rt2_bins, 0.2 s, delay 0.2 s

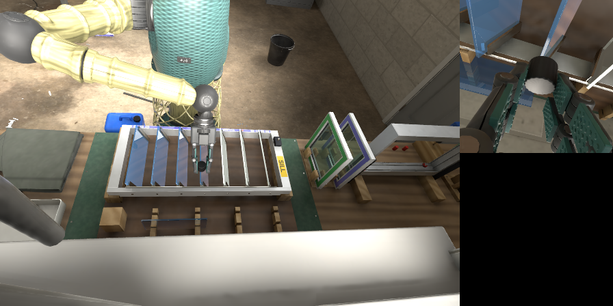R 700 106 936, 56 3 -83, -6 100 0, 30. Base. Camera 1126 93 1648, -56 13 -82, 2 99 15

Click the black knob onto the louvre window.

0 108 161 128 128 128 128 255 128 128 128
